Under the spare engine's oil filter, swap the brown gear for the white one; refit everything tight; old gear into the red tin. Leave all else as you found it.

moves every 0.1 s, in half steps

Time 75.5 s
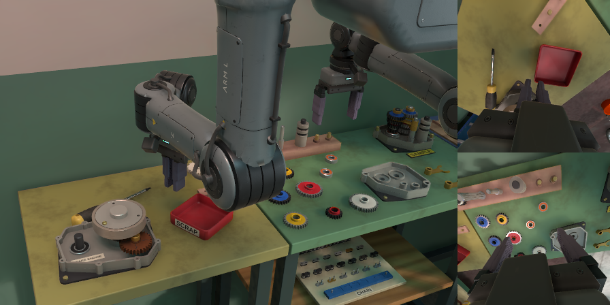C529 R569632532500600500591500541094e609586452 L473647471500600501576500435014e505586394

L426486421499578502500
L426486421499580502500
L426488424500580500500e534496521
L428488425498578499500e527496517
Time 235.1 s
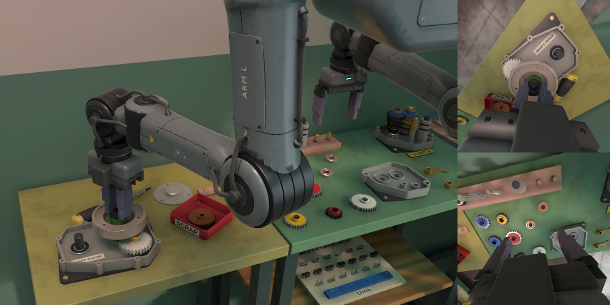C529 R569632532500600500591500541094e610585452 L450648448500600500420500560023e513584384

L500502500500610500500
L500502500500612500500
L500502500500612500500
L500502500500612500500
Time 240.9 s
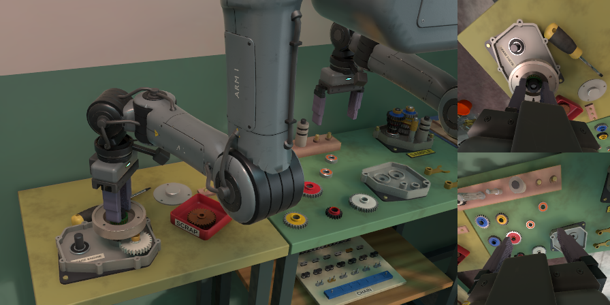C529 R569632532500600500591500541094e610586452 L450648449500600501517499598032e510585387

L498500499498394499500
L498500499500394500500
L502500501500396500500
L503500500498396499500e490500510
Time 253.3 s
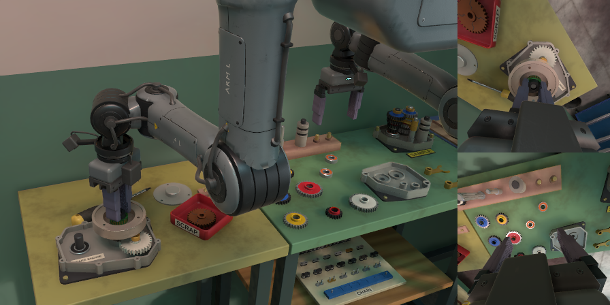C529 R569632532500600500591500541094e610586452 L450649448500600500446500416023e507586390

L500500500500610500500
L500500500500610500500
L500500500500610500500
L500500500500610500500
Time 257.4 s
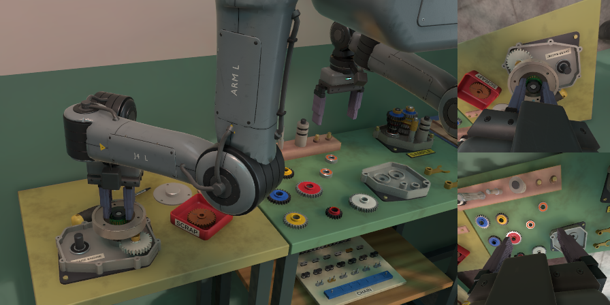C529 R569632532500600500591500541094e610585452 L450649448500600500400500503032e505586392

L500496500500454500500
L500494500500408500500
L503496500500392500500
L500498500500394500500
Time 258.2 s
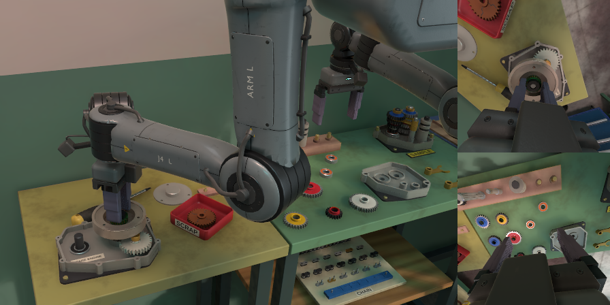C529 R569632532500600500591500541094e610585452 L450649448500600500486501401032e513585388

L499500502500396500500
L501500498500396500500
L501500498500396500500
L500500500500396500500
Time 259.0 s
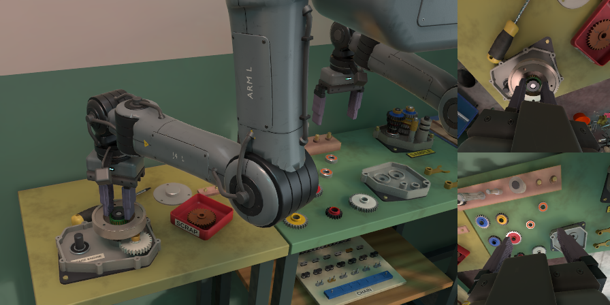C529 R569632532500600500591500541094e610585452 L450649448500600500599500489032e514584385

L498500499500396500500
L500500500500396500500
L499498502500394500500
L500498500500394500500
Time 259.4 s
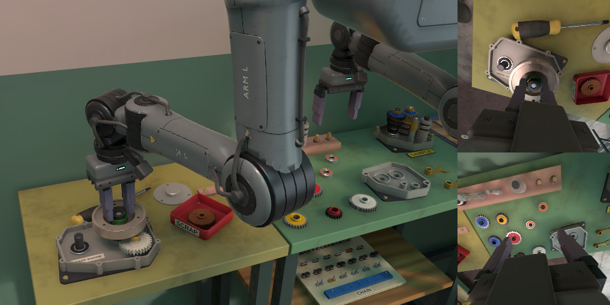C529 R569632532500600500591500541094e610585452 L450648448500600501577500564032e513584385

L502500501498396499500
L500502500498396499500
L498500499500396500500e479504512
L500500500500396500500
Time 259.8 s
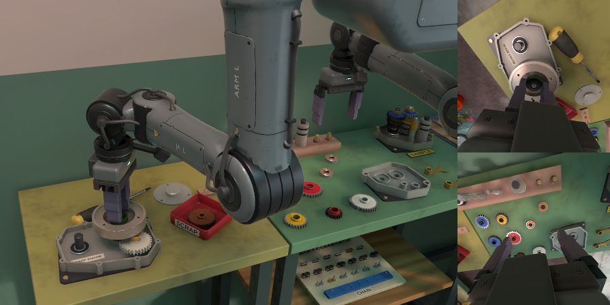C529 R569632532500600500591500541094e610586452 L450648448500600501508499600032e510585387

L502500501500396500500
L500500500498394499500
L498500499498396499500
L498500499500396500500e490500510
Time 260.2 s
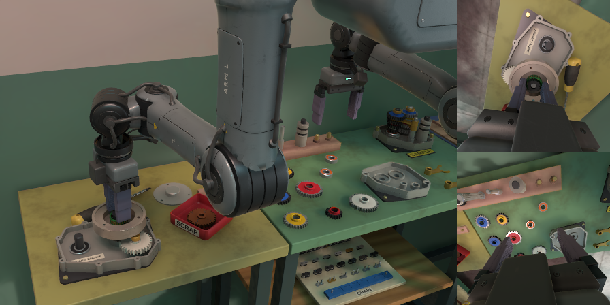C529 R569632532500600500591500541094e610586452 L450648448500600500434500575032e506586390

L500500500500396500500e500500503
L501500498500394500500e500498500
L500500500500394500500e501500498
L499500502500394500500e500500500
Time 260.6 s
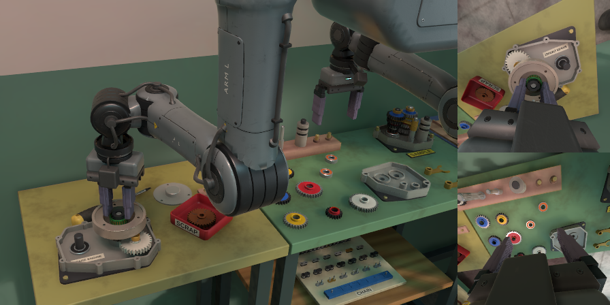C529 R569632532500600500591500541094e610586452 L450648448500600500400500504032e506586391

L500500500500396500500e500500500
L500500500500396500500e500500500
L500500500500394500500e500500500
L500500500500394500500e500500500
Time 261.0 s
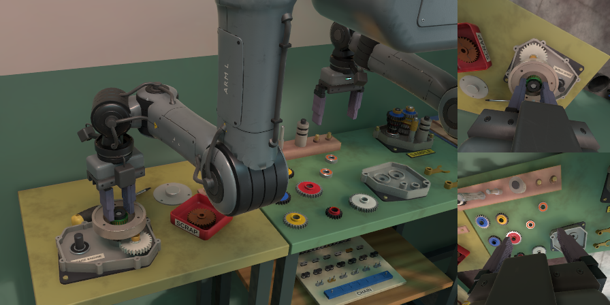C529 R569632532500600500591500541094e610586452 L450648448500600500421500439032e506586391

L500500500500394500500e499500502
L500500500500398500500e497500505
L500502500500416500500
L500504500500438500468
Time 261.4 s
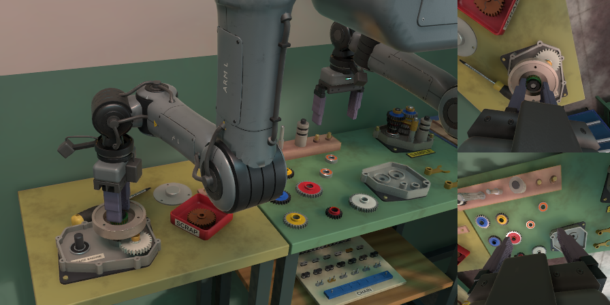C529 R569632532500600500591500541094e610585452 L450649448500600500482500402032e505586392

L502502501500466500500
hold
hold
hold
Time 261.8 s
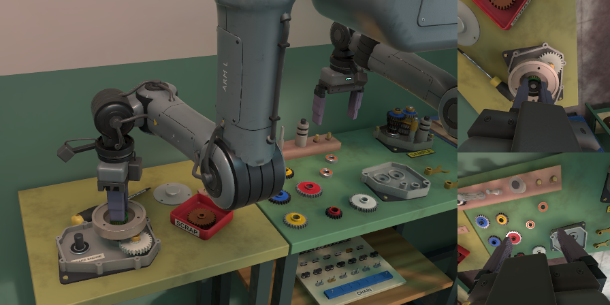C529 R569632532500600500591500541094e610585452 L450649448499600500498500400023e505586394

hold
L498500499500508500500
L498500499500546500500
L498500499500586500500
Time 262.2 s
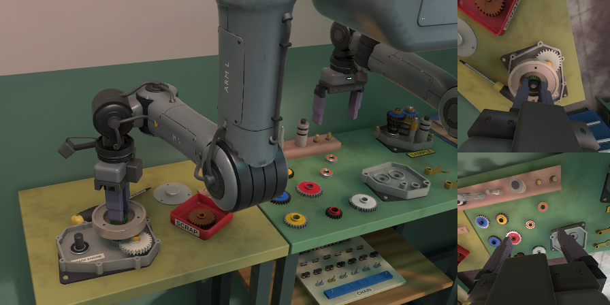C529 R569632532500600500591500541094e610585452 L450649448500600500474500403023e506586393

L500500500500604500500
L500500500500608500500
L500500500500610500500
L500500500500610500500
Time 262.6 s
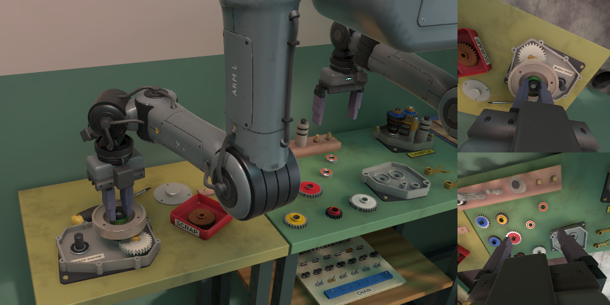C529 R569632532500600500591500541094e610585452 L450649448500600501417500444023e509585389

L500500500500608500500
L500500500500606500500
L500500500499608502500
L500500500499608502500
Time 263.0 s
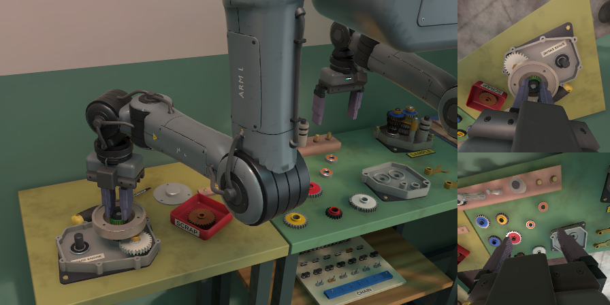C529 R569632532500600500591500541094e610585452 L450649448500600500406500533023e512585386

L500500500500606500500
L502500501500606500500
L502500501500608500500
L502500501500608500500
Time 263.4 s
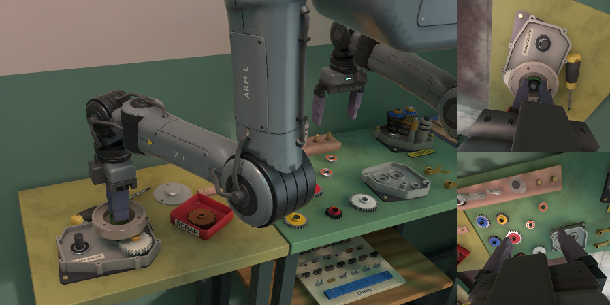C529 R569632532500600500591500541094e610585452 L450649448500600500459500591023e513584385

L502500501500606500500
L503500500500608500500
L503500500500608500500
L501500498500606500500
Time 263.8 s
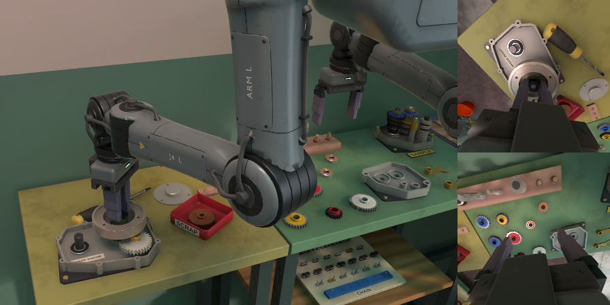C529 R569632532500600500591500541094e610585452 L450649449500600500539500592023e514584385

L501500498500606500500
L501500498500608500500e490504515
L501500498500608500500
L501500498500606500500
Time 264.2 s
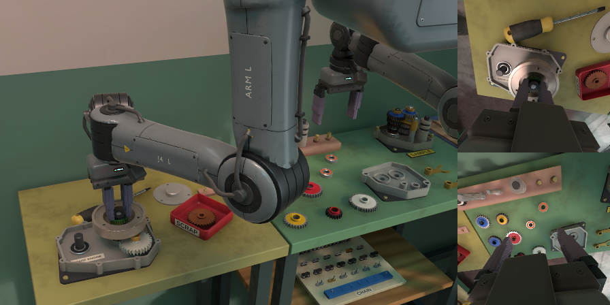C529 R569632532500600500591500541094e610586452 L450649449500600500590500543023e512585388

L501500498500606500500
L501500498500608500500
L501500498500608500500
L501500498500608500500
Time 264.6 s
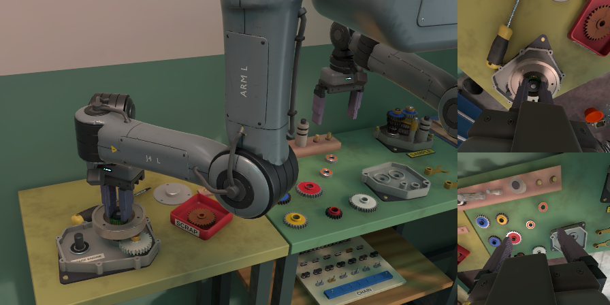C529 R569632532500600500591500541094e610586452 L450649448500600500590500457025e509586391

L500500500500612500500
L500502500500604500500e490500500
L502502501500566500500
hold
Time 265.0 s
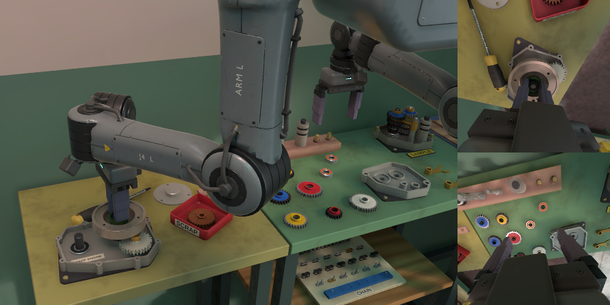C529 R569632532500600500591500541094e610585452 L450649448500600500550500413023e507586392

hold
hold
L500502500500542500500e498502496
L500502500500582500500e501502496
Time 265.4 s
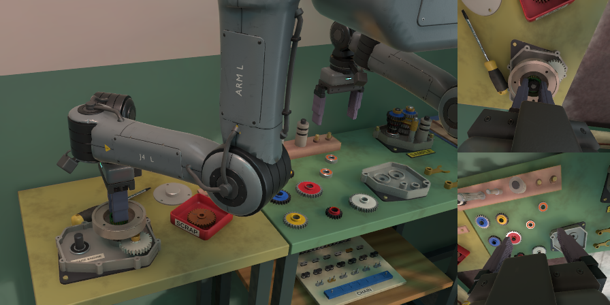C529 R569632532500600500591500541094e610585452 L450649448500600500532500405025e507586392

L501500498500598500500e498502496
L500500500500598500500e497502498
L498500499500598500500e497504498
L500500500502590501500e497502498
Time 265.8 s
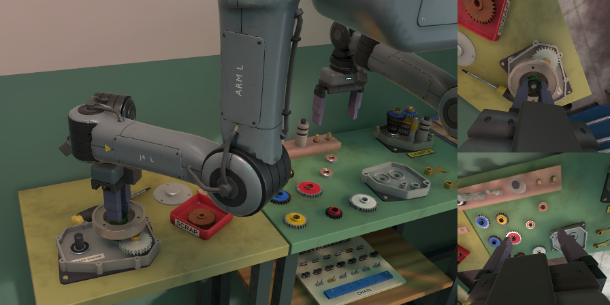C529 R569632532500600500591500541094e610585452 L450649448500600500462500408024e507586392

L500500500500558500500
hold
L500500500500506500500
hold
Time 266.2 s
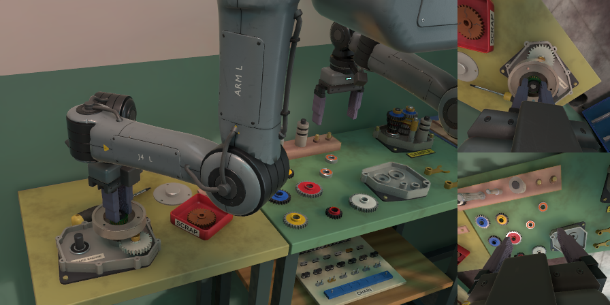C529 R569632532500600500591500541094e610586452 L450649448500600500447500415025e506586392

L500500500500502500510
L500500500500502500508
hold
hold
hold
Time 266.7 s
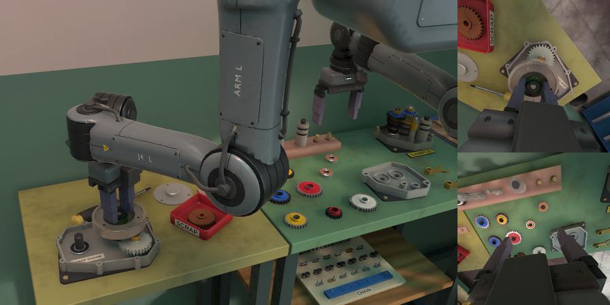C529 R569632532500600500591500541094e609586452 L450649448500600500447500415035e506586392

hold
hold
hold
L500492500
L500482503500496500514e526498516
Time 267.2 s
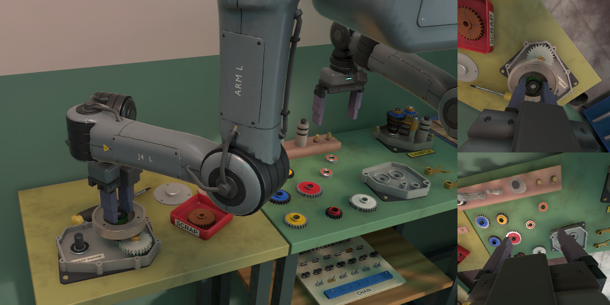C529 R569632532500600500591500541094e610586452 L450649448500600500446500416033e507586393

L507470515500478500500e539496528
L514464525500456500500e539496532
L521476544500432500500
L526494557500412500500
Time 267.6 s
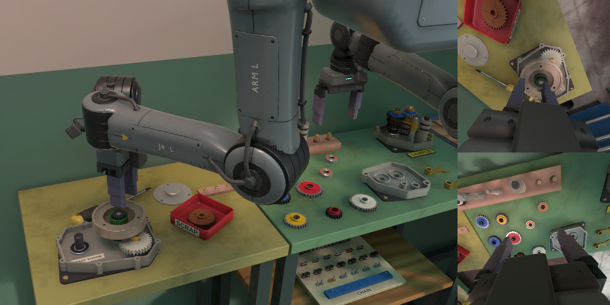C529 R569632532500600500591500541094e610586452 L453642454500600500476500403044e514585398

L528506561500404500500
L530512562500402500500
L530516562500402500500
L528518561500402500500
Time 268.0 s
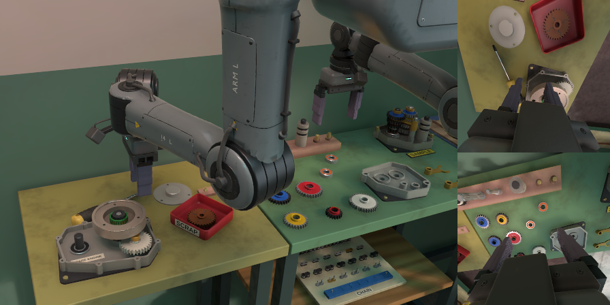C529 R569632532500600500591500541094e610586452 L459645468500600500547500412047e507586395

L528520561500402500500
L530522562502402501500
L530524562502402501500
L528526561500402500500
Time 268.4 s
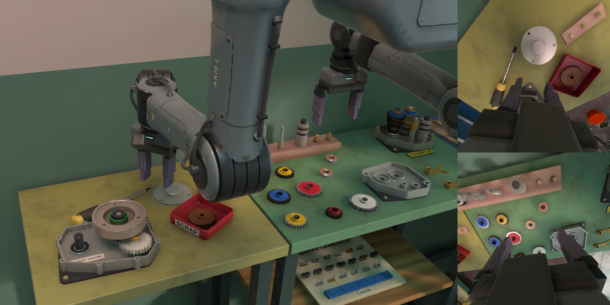C529 R569632532500600500591500541094e610586452 L466650481500600500595500467047e501586399

L528528564501402498500
L526532560503406500500
L522540542500430500500
L512542525500456500500
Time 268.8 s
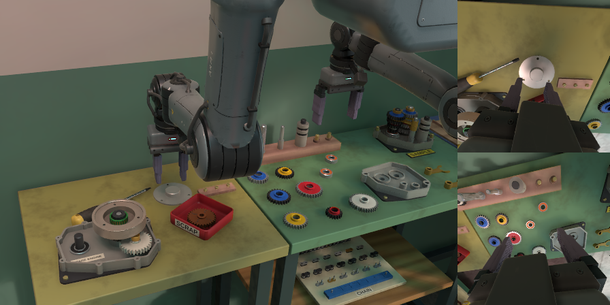C529 R569632532500600500591500541094e610586452 L471657494500600500595500533047e499585409

L504526512502480501500
L502508504
L500502500500500500500
hold
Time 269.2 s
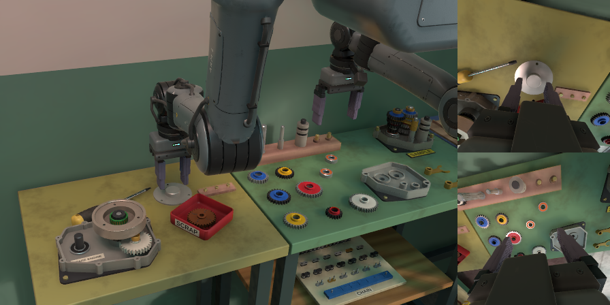C529 R569632532500600500591500541094e610586452 L472661495500600500591500541047e500584412

hold
hold
L501500498
hold
hold
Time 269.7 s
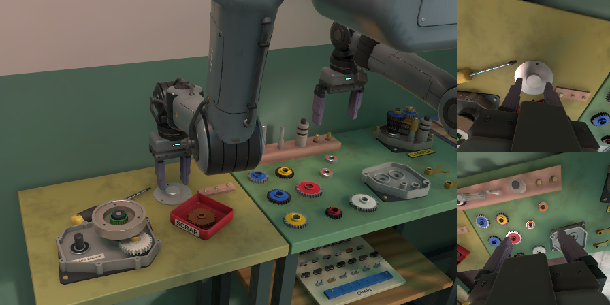C529 R569632532500600500591500541094e610586452 L472661495500600500591500541047e500584412

hold
L500514500
L502526501
L502528501
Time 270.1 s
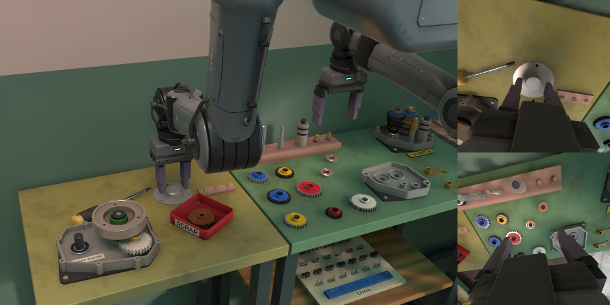C529 R569632532500600500591500541094e610586452 L472664495500600500591500541047e500584412

L500522500
L498512499
hold
hold
L500500500500500500460
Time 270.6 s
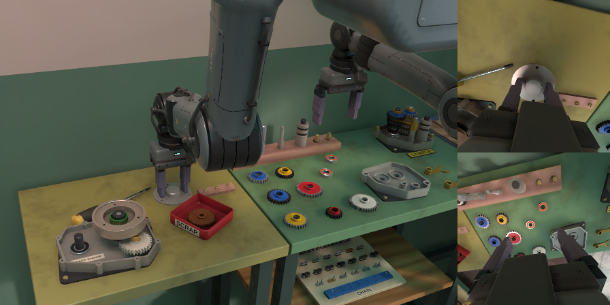C529 R569632532500600500591500541094e610586452 L472667495500600500591500541047e500584413

L500500500500500500460
L500500500500500500460
L500500500500500500460
L500500500500500500490
L500500500500500500490
L500500500500500500490
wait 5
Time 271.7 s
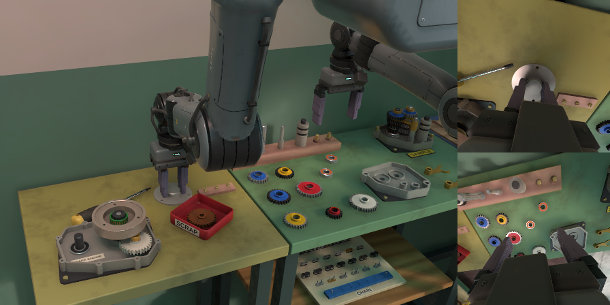C529 R569632532500600500591500541094e610586452 L472667495500600500591500541034e500584413

L500492500
L500480500
L498452499
L497428493
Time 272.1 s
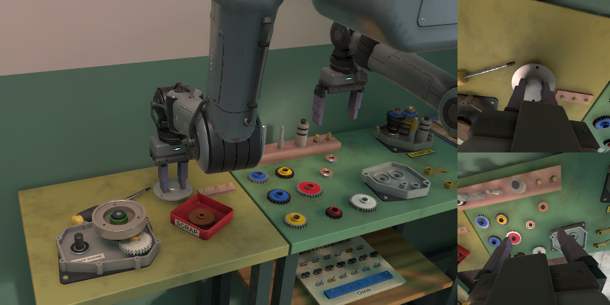C529 R569632532500600500591500541094e610586452 L472661495500600500591500541034e500584412

L485424470
L470432445
L458446424
L453462413
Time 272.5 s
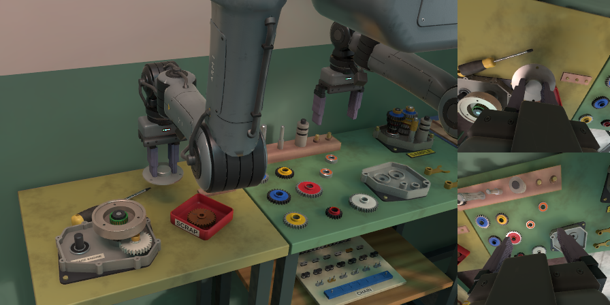C529 R569632532500600500591500541094e609586452 L466646484500600501591500541034e501586401

L451476410
L449484408
L449488408
L453494413
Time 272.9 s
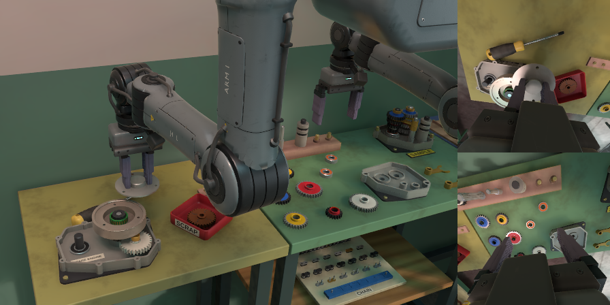C529 R569632532500600500591500541094e609586452 L455642464500600501591500541034e507586390

L460502428
L469506444
L482506470500498500500
hold
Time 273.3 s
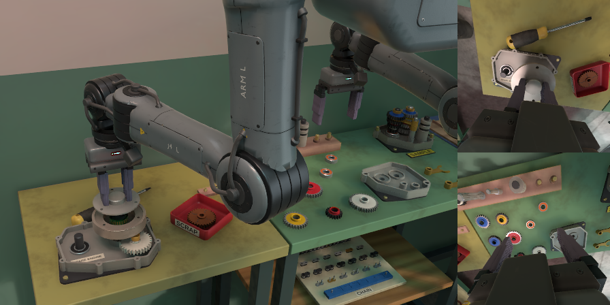C529 R569632532500600500591500541094e609586452 L449643452500600501591499542034e512585387

hold
L500500500
hold
hold
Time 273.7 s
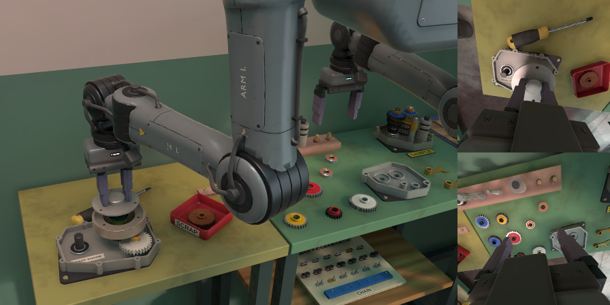C529 R569632532500600500591500541094e610586452 L449643452500600500591500542034e512585387

hold
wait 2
L507504490
L511508481500502500500
L509510480
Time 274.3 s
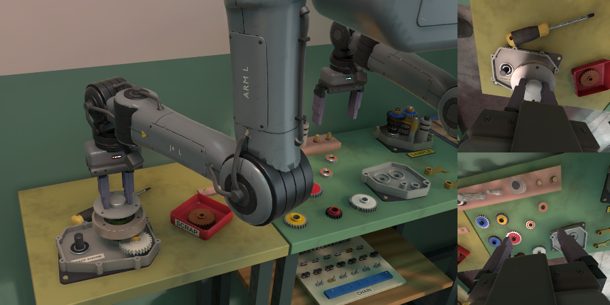C529 R569632532500600500591500541094e610586452 L450644450500600500591500541034e513585385

L505512489
L502514497
L501516498
L500514500
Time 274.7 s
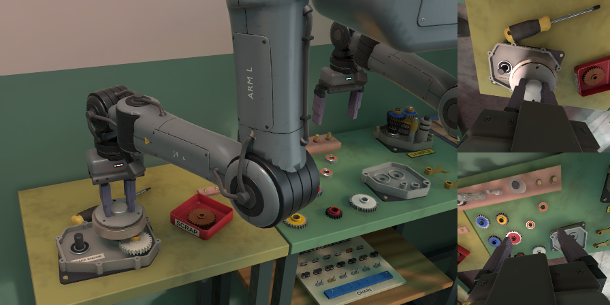C529 R569632532500600500591500541094e610586452 L451647448500600500591500541034e515584384

L499510502
L499506502
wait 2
L501502498500500500513
hold
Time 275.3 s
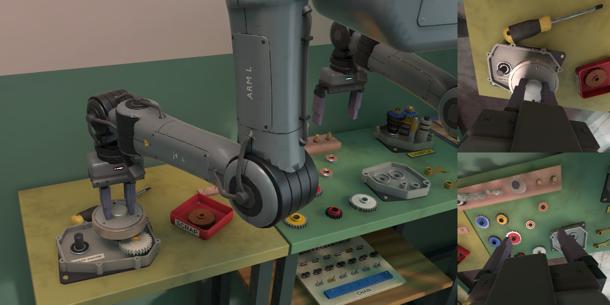C529 R569632532500600500591500541094e610586452 L450648448500600500591500541034e514584384

hold
hold
hold
hold
hold
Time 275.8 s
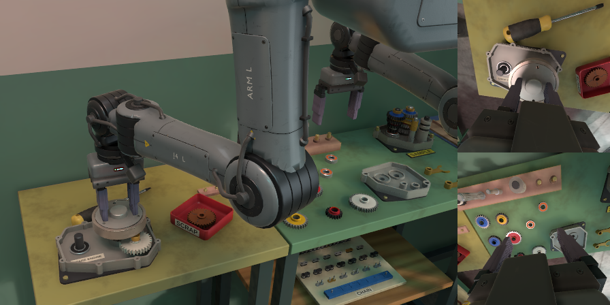C529 R569632532500600500591500541094e610586452 L450649448500600500591500541047e514584384

hold
L500488500
L500476503500500500467
L511466515
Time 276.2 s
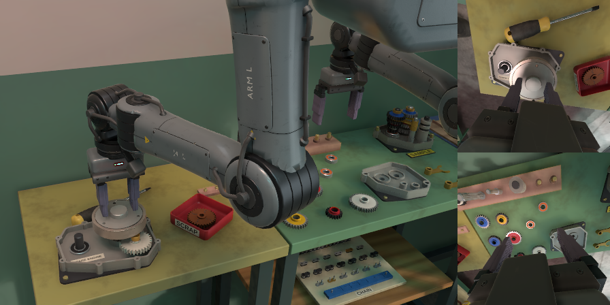C529 R569632532500600500591500541094e610586452 L451645449500600500591500541047e514584384

L527464531
L545482554
L559504569
L562516575
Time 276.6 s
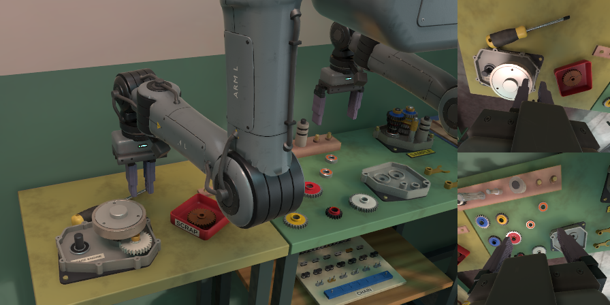C529 R569632532500600500591500541094e610586452 L461643461500600500591500541016e510585384

L564522576
L565526575500498500500
L563526574
L560528574
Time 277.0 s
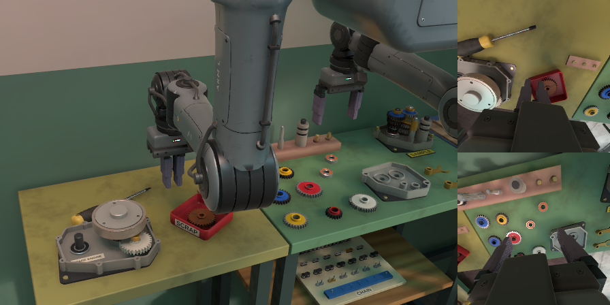C529 R569632532500600500591500541094e610586452 L475648478499600500591501542014e504586391

L562530572
L560532571
L558532567
L547530555
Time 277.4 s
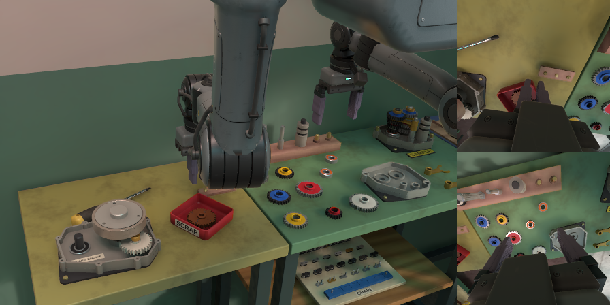C529 R569632532500600500591500541094e610586452 L488656493500600500591501542014e502586403

L535526541
L519516521
hold
hold
